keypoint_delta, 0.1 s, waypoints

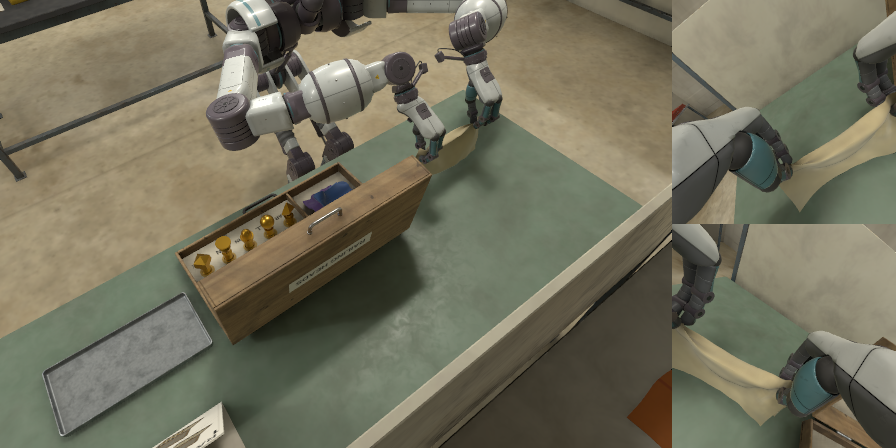R 219 896 936, 1 100 -1, 59 -1 -80, 0, tips 22 50 151, 30 68 154, 6 66 153. L 387 883 1055, 0 100 0, -58 0 81, 0, tips 23 -50 152, 30 -68 154, 6 -64 152. Base. Camera 1056, -3 79 61, 100 4 0

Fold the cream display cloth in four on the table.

R500499499t502519492i499485494m500496498 L500499499t502479491i499515493m500503498 B500500500
